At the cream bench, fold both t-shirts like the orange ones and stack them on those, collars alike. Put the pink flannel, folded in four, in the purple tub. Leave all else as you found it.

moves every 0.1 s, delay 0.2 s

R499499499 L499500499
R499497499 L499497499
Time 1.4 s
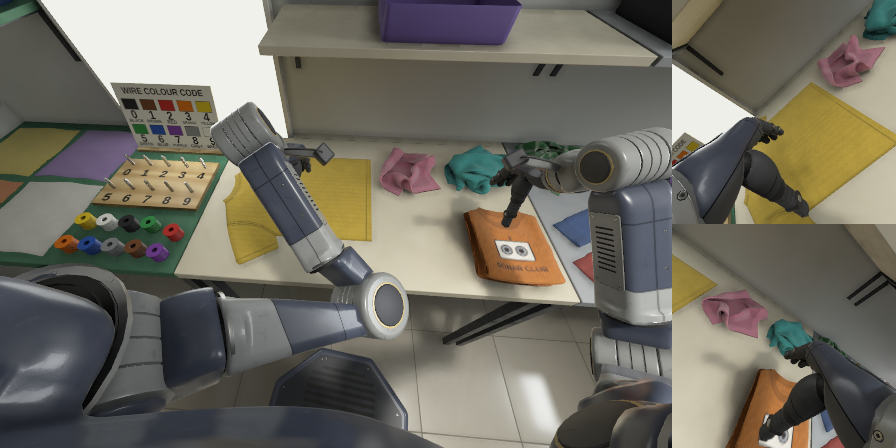C555 R590600338500600500520500598096t515488623i521606624m504606625r487607622l472604602e608600258 L478601350500600500480500402096t515512623i521394624m504394625r487393622l472396602e512592278 E511555

R499490499e500491501 L499491499e500491501
R499482499e500483501 L499483499e500483501
R498476499e501478502 L499476499e500478502
R498475499e501477503 L498475499e500478503
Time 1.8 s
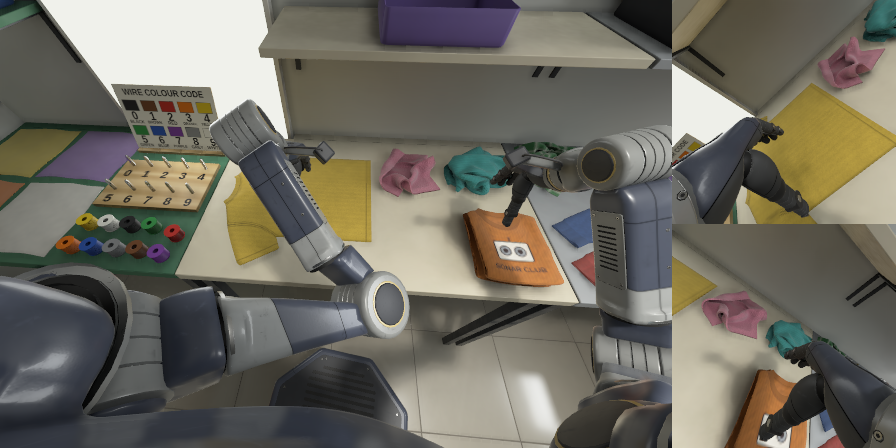C555 R590599338500600500520500598096t515488623i521606624m504606625r487607622l472604602e608601259 L478600350500600500480500402096t515512623i521394624m504394625r487393622l472396602e512592278 E511555

R499477500e500478502 L499478500e500479502
R499480500e499480500 L499480500e500480500
R499480499e499480500 L499480499e500480500
R499480499e500481499 L499481499e500481500
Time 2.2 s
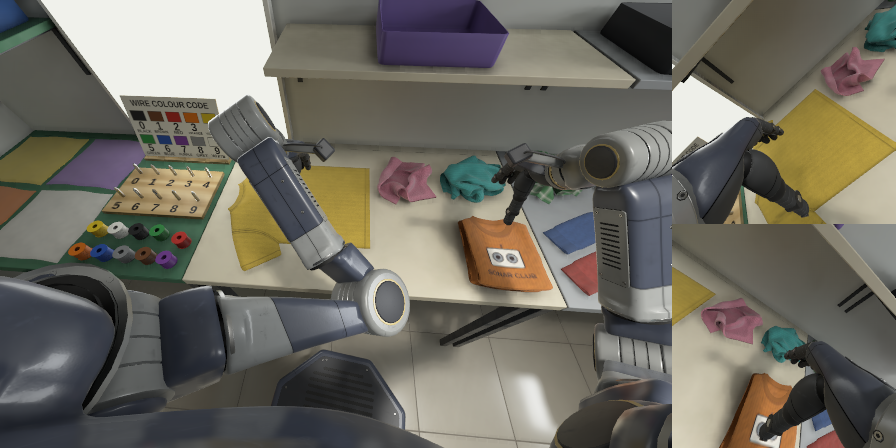C555 R590598338500600500520500598096t515488623i521606624m504606625r487607622l472604602e609600259 L479599350500600500480500402096t515512623i521394624m504394625r487393622l472396602e512592279 E511555

R499485499e499484498 L499486499e499484497
R499493499e498491497 L499493499e499491497
hold
hold
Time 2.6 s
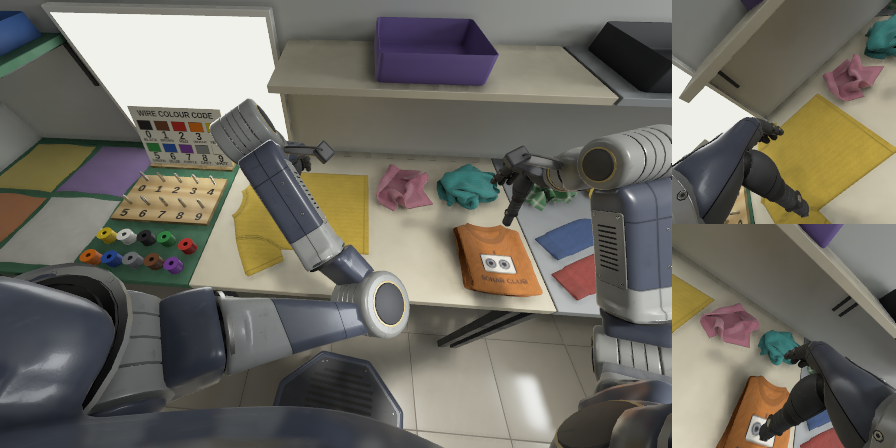C555 R590600338500600500520500598096t515488623i521606624m504606625r487607622l472604602e608600259 L479600350500600500480500402096t515512623i521394624m504394625r487393622l472396602e512592279 E511555

hold
hold
B500501501
B502509507
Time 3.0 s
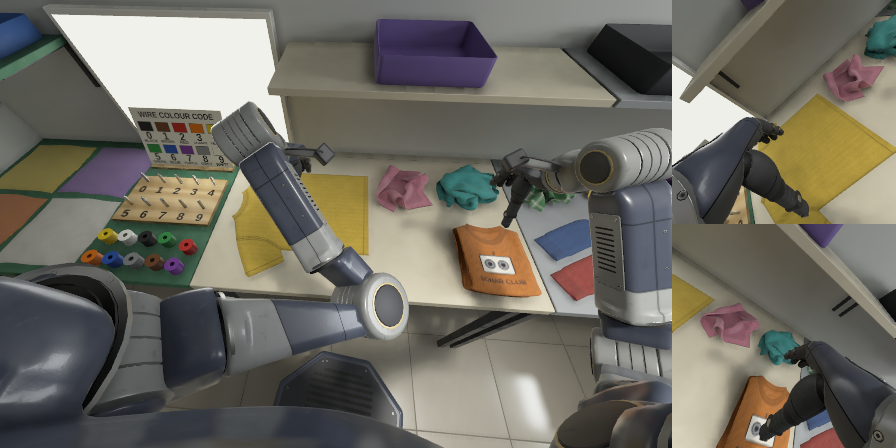C555 R590600338500600500520500598096t515488623i521606624m504606625r487607622l472604602e608600258 L479601350500600500480500402096t515512623i521394624m504394625r487393622l472396602e512592278 E511555

B505524518
B508539529
B510547535
B509546535
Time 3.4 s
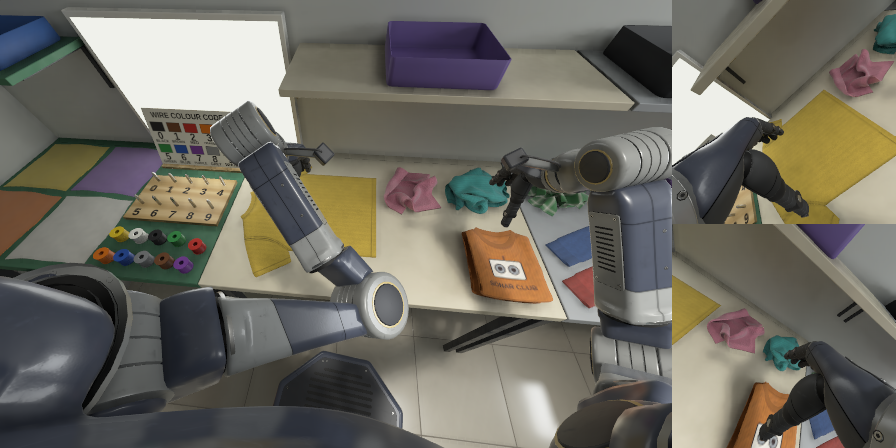C555 R589601338499600500520500598096t515488623i521606624m504606625r487607622l472604602e608600258 L477600351499600500480500402096t515512623i521394624m504394625r487393622l472396602e511592279 E511555

B507536528
B504520516
hold
hold
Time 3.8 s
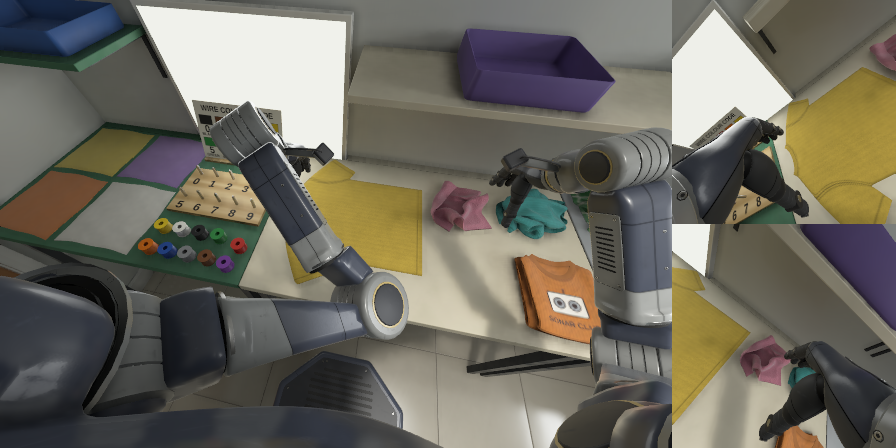C555 R591600337501600499520501598096t515488623i521606624m504606625r487607622l472604602e612600255 L479601350501600499480500402096t515512623i521394624m504394625r487393622l472396602e516592276 E511555

hold
hold
hold
hold
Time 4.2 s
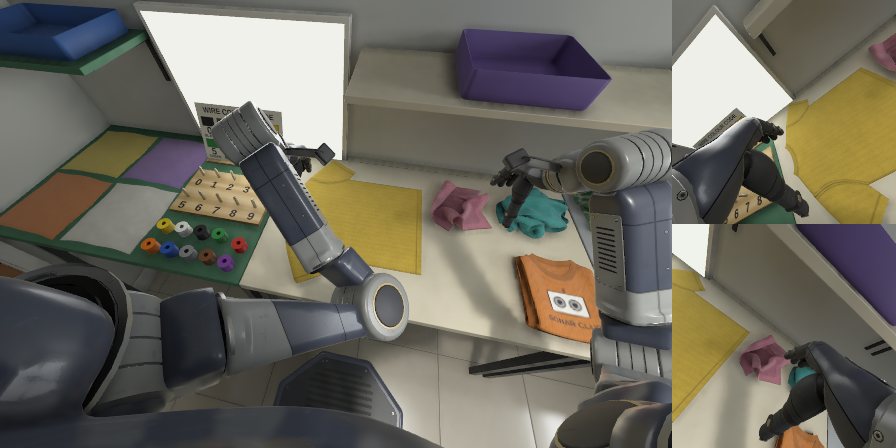C555 R590600338499600500520500598096t515488623i521606624m504606625r487607622l472604602e607600259 L478600350499600500480500402096t515512623i521394624m504394625r487393622l472396602e510592279 E511555

hold
R501499498
hold
hold
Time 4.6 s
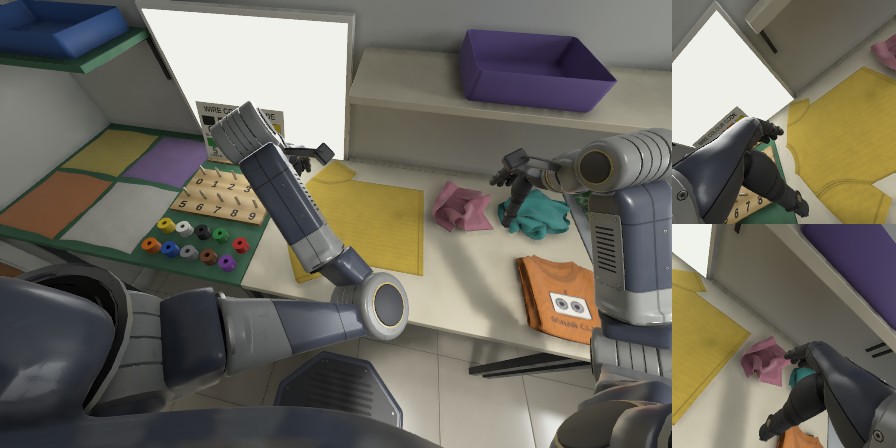C555 R590600338500600500520500598096t515488623i521606624m504606625r487607622l472604602e609600258 L479601350500600500480500402096t515512623i521394624m504394625r487393622l472396602e512592278 E511555

hold
L497498501501500500500
L496494503502500500500e497502505
L494490505504499501500e494504507
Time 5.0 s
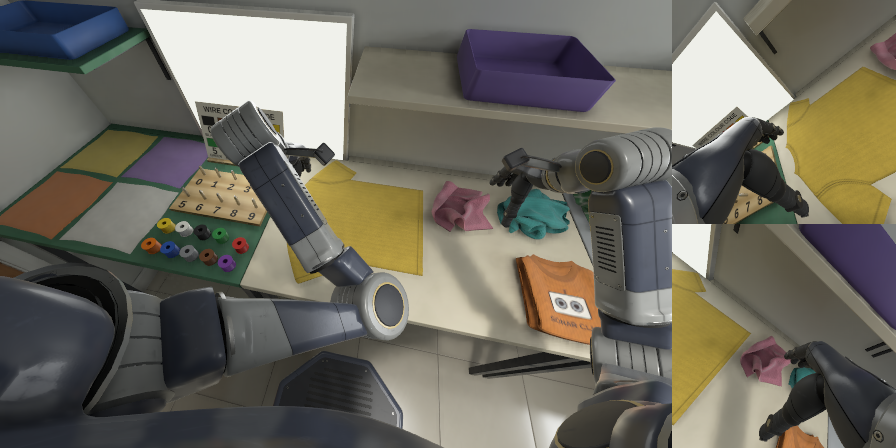C555 R590600338500600500520500598096t515488623i521606624m504606625r487607622l472604602e608600258 L478601350500600500480500402096t515512623i521394624m504394625r487393622l472396602e512592278 E511555

L492487506505499501500e493506509
L490484508507499501500e491507512
L489482509508499502500e488508514
L488479510509499502500e485510516
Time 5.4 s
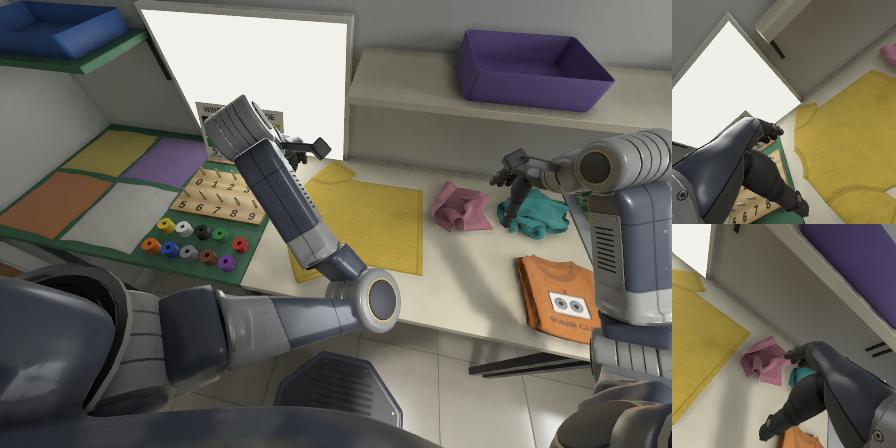C555 R590600338500600500520500598096t515488623i521606624m504606625r487607622l472604602e608600258 L476596353498600506481506402096t515512623i521394624m504394625r487393622l472396602e509593281 E511555

L488476510510500503500e482511517
L488475509510500504500e479512518
L488476507510501505500e476513518
L489477506510502506500e474514517
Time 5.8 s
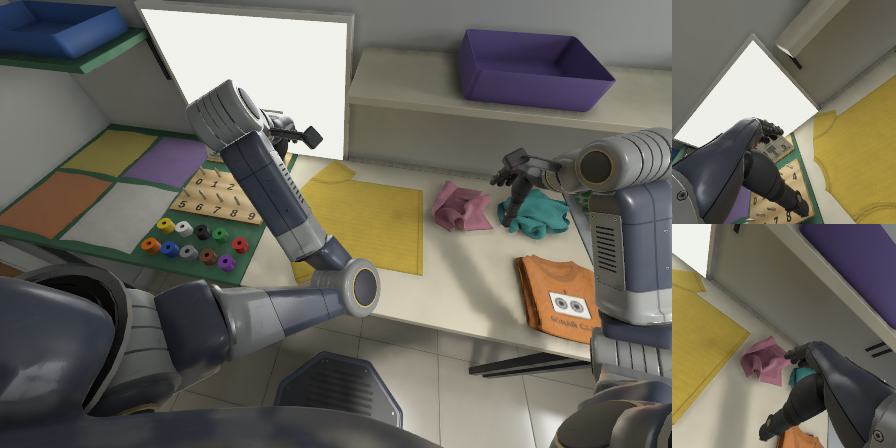C555 R590600338500600500520500598096t515488623i521606624m504606625r487607622l472604602e608600258 L471586359494598520481519404096t515512623i521394624m504394625r487393622l472396602e503597288 E511555

L492478505510502507500e471514517
L494481503509503508500e468515515
L495485501508504509500e465515513
L497490499506505509500e463515511
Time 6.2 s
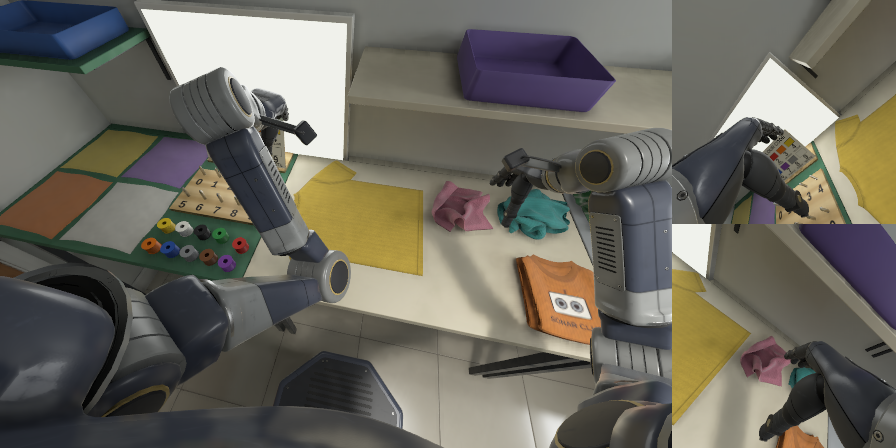C555 R590600338500600500520500598096t515488623i521606624m504606625r487607622l472604602e608600258 L467576362485592535476531408096t515512623i521394624m504394625r487393622l472396602e492603296 E511555

L498497498504505510500e461515508
L497503498503503509500e459516504
L495509497502501507500e458517499
L493515496501500505500e457517494
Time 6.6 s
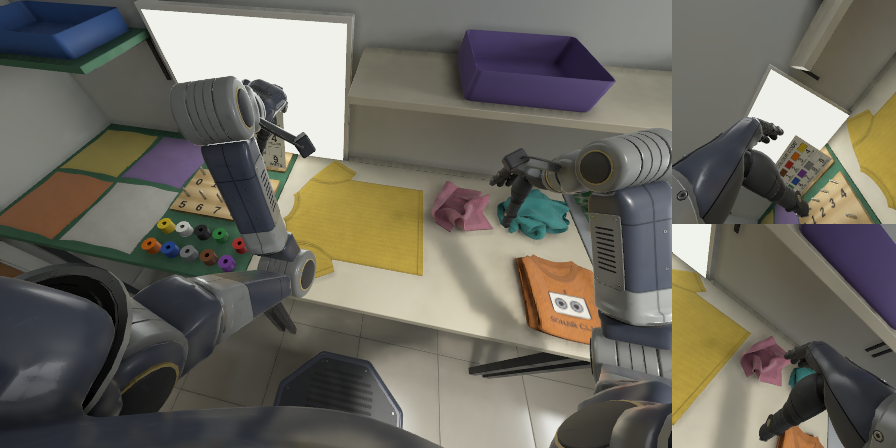C555 R590600338500600500520500598096t515488623i521606624m504606625r487607622l472604602e608600258 L466573362474586544465534413096t515512623i521394624m504394625r487393622l472396602e476609301 E511555

L493521494499499504500e458516490
L495527492497499503500e461515486
L497531490495500501500e464513482
L499534488494501500500e467512479
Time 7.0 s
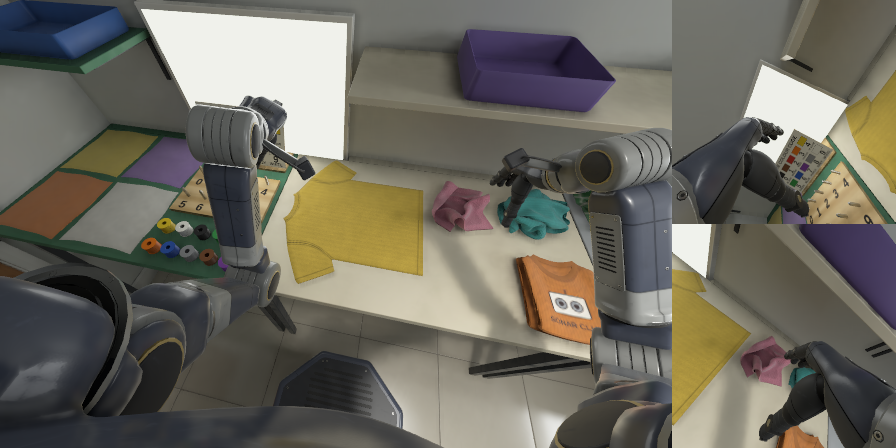C555 R590600338500600500520500598096t515488623i521606624m504606625r487607622l472604602e608600258 L464581360467584543463531412096t515512623i521394624m504394625r487393622l472396602e457616298 E511555

L501535485493501498500e471511477
L504536482491501496500e476510476
L506536480490501495500e480508475
L507535478490501494500e483508475
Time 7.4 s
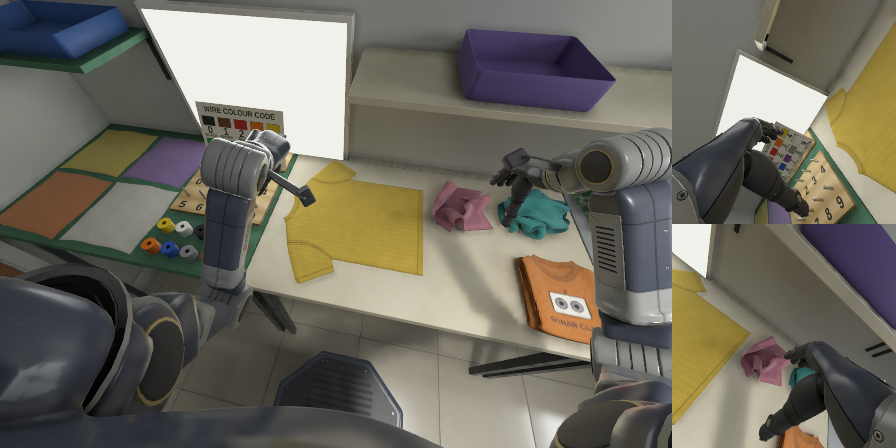C555 R590600338500600500520500598096t515488623i521606624m504606625r487607622l472604602e608600258 L464596355468588535463523410096t515512623i521394624m504394625r487393622l472396602e443622289 E511555

L508532477490500493500e487507476
L510529476490500493500e491506478
L512525476491500492500e494505479
L513522477492500492500e496505481
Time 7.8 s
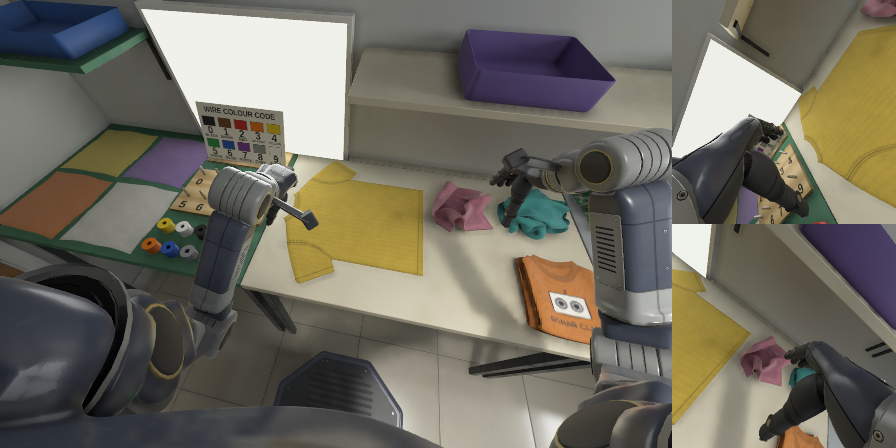C555 R590600338500600500520500598096t515488623i521606624m504606625r487607622l472604602e608600258 L468611345477595522464512408096t515512623i521394624m504394625r487393622l472396602e436625278 E511555

L513518479492500492500e498503483
L513514481492500492500e500502485
L512511483493500493500e501502487
L510509485495499494500e500502490
